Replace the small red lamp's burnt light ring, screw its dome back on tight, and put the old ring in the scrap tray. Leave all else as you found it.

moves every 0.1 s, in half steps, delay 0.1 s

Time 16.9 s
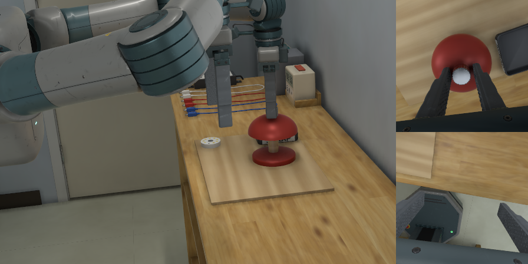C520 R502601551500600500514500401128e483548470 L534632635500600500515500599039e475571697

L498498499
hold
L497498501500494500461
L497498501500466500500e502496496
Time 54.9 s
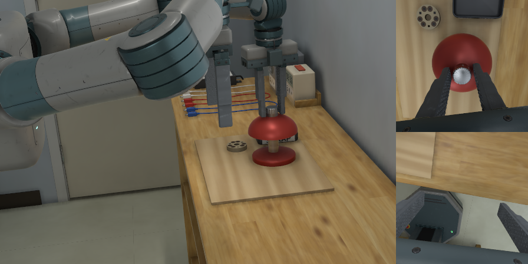C520 R502601551500600500514500401128e483550471 L535632635500600500597500523038e475568696

L497498501500606500500
L497498501500622500500
L497498501500630500500e501506498
L497498501498634499500
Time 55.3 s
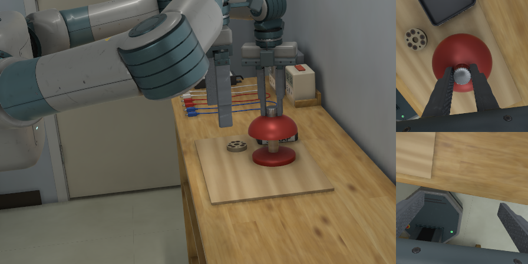C520 R502601551500600500514500401128e483550471 L535632635500600500590500457029e475569696

L497498501498634499500
L497498501500634500500e502504496
L497498501500634500500
L497498501500636500500
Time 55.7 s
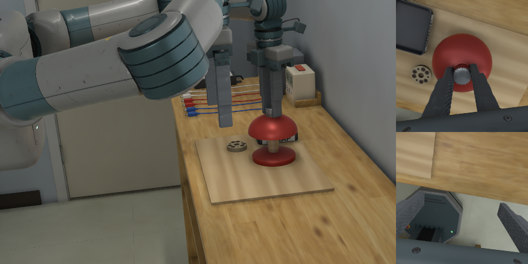C520 R502601551500600500514500401128e483550470 L535632635500600500532500405029e475569696

L497498501500636500500
L497498501500634500500e501508498
L497498501500634500500
L497498501500634500500e502500496
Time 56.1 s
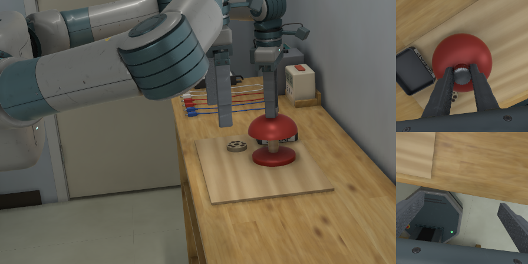C520 R502601551500600500515500401128e483550471 L535632635500600500454500411029e475570696

L497500501500634500500
L496500503500634500500
L496500503500634500500
L496500503500634500500e501504498
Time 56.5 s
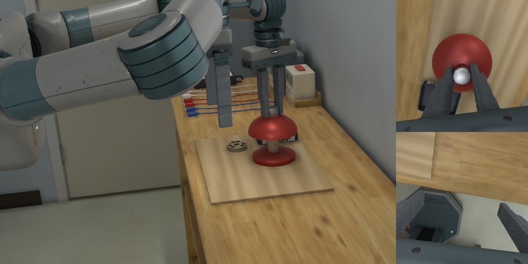C520 R502601551500600500514500401128e483550471 L535632635500600500404500471029e475571696

L496500503500634500500
L498500504500636500500
L499500502500636500500
L499500502500634500500e502502496
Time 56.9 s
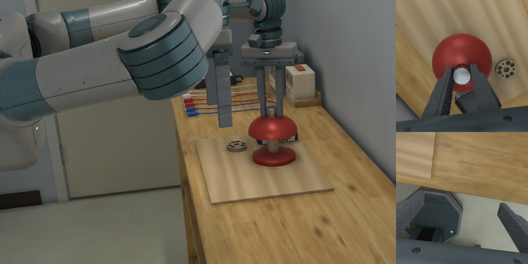C520 R502601551500600500514500401128e483550471 L534632635500600500413500549029e475572696

L499500502500634500500
L499500502500628500500
L499500502500602500500
L499500502500562500510
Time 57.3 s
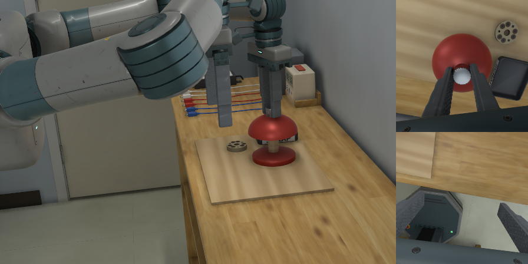C520 R502601551500600500515500401128e483550471 L534632635500600500470500595029e475572696

L499498502500496500500
L497496501500440500500e502498496
L497496501500396500500
L497496501500376500500e502494496
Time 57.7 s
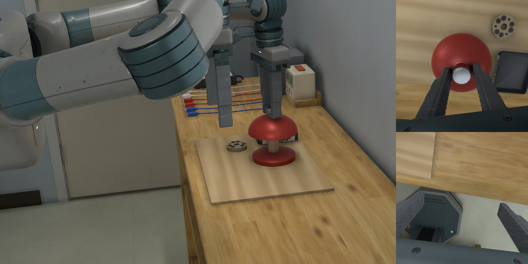C520 R502601551500600500515500401128e483549471 L535632635500600500452500588039e475572696

L497498501500366500500
L497498501500364500500
L497498501500364500500e502498496
L497498501500364500500
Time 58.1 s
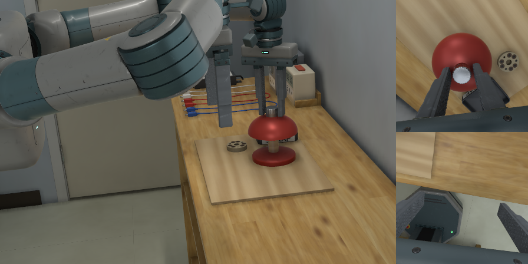C520 R502601551500600500514500401128e483550471 L535632635500600500404500527039e475571696

L497498501500364500500
L497498501500364500500e502500496
L497498501500364500500
L498498499500364500500e503492493
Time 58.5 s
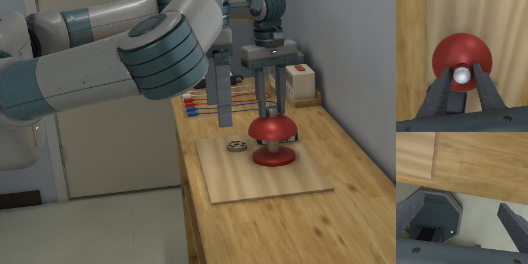C520 R502601551500600500514500401128e483550471 L535632635500600500414500449039e475571696

L498498499500366500500
L498498499500366500500
L497498501500364500500
L497498501500364500500e503496495
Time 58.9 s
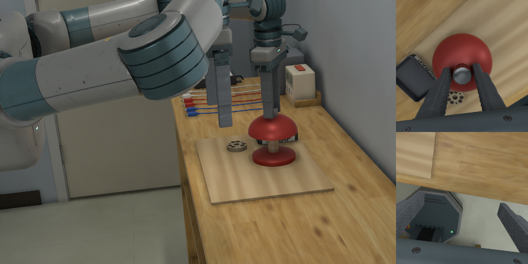C520 R502601551500600500514500401128e483550471 L535632635500600500477500403039e475570696

L497498501500364500500
L497498501498364499500
L497500501498364499500
L497498501500364500500e502500496
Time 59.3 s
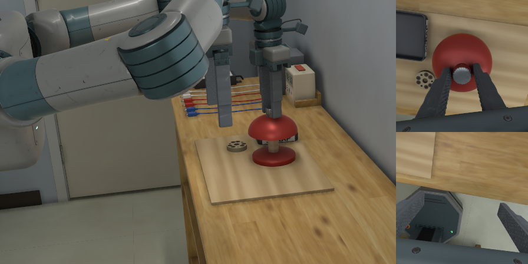C520 R502601551500600500514500401128e483550471 L535632635500600500555500417039e475569696

L497498501500364500500
L497498501500366500500e503492495
L497500501500370500500
L499498502500382500500
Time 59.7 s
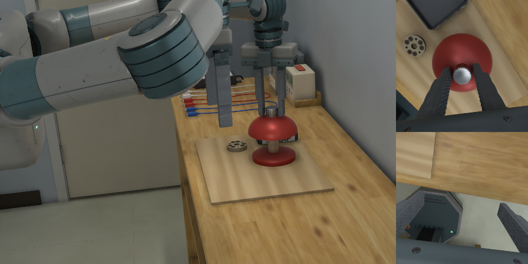C520 R502601551500600500514500401128e483550470 L534632635500600500598500481039e475568696

L497496501500420500500
hold
L497498501498488499500
hold
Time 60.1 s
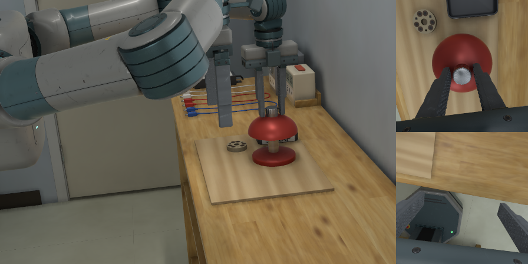C520 R502601551500600500514500401128e483550470 L534632635500600500599500517039e475568696

hold
L498498499500534500461
L498498499500570500500
L498498499500604500500e503504495
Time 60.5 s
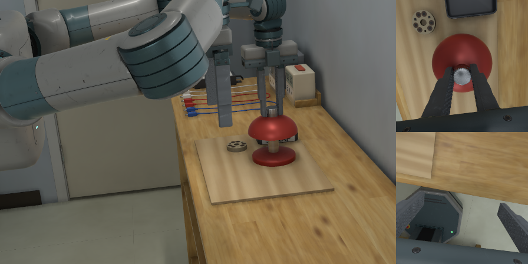C520 R502601551500600500514500401128e483550471 L535632635500600500600500501029e475569696

L498498499500622500500
L497498501500630500500
L497498501500634500500e502504496
L497498501500634500500
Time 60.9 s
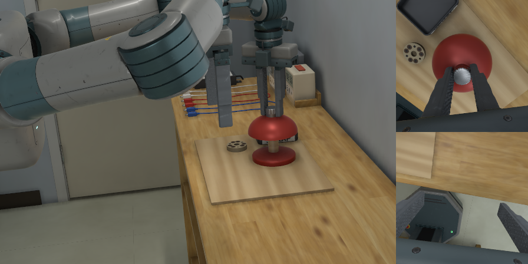C520 R502601551500600500514500401128e483550471 L535632635500600500574500433029e475569696

L497500501500634500500
L497500501500634500500e502506496
L497500501500636500500
L497500501500636500500
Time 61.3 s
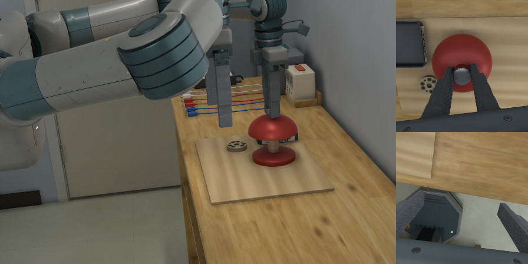C520 R502601551500600500514500401128e483550470 L535632635500600500504500400029e475570696

L497500501500634500500
L496500503500634500500e501504498
L496500503500634500500
L496500503500634500500
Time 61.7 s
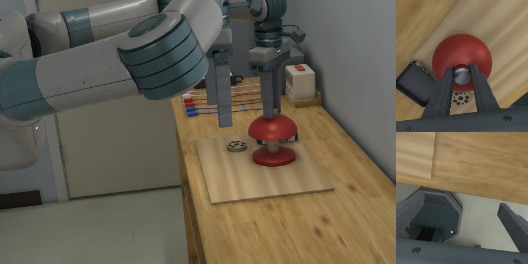C520 R502601551500600500514500401128e483550471 L535632635500600500430500428029e475570696

L496500503500634500500
L496500503500634500500e501502498
L496500503500634500500
L498500504500634500500
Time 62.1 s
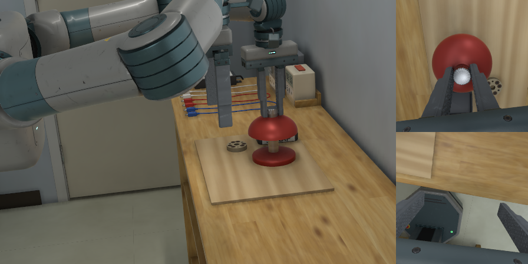C520 R502601551500600500514500401128e483550471 L535632635500600500400500500029e475571696

L498500504500636500500
L498500504500636500500e501504498
L498500504500634500500
L498500504500634500500
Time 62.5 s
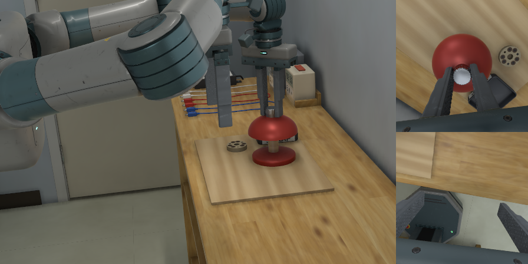C520 R502601551500600500514500401128e483550471 L534632635500600500431500572029e475571696

L498500504500628500500
L499500502500602500500
L499500502500560500510e503496495
L499498502500496500500
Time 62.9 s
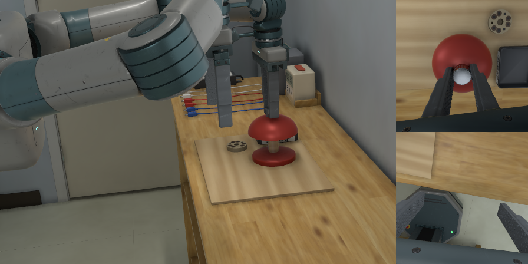C520 R502601551500600500514500401128e483550471 L534632635500600500487500599030e475572696

L499498502500440500500
L497496501500396500500
L497496501500376500500
L497498501500368500500e501502498
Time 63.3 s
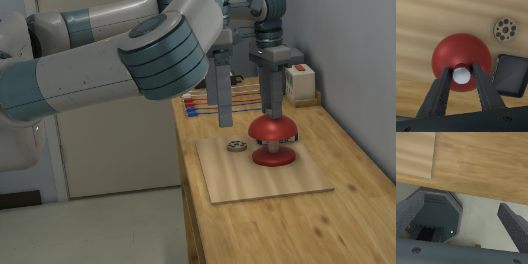C520 R502601551500600500514500401128e483550471 L534632635500600500443500582039e475571696

L497498501500364500500
L497498501500364500500
L497500501500364500500e502498496
L498498499500364500500
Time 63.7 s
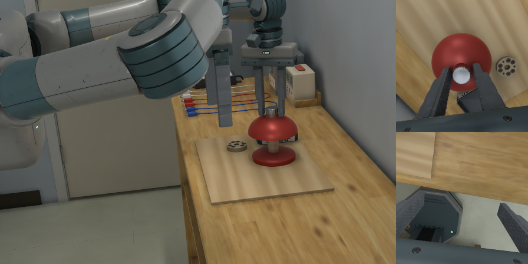C520 R502601551500600500515500401128e483550471 L534632635500600500401500516039e475571696

L500498500500364500500
L498496499500364500500e503498495
L497498501500364500500
L497498501500364500500
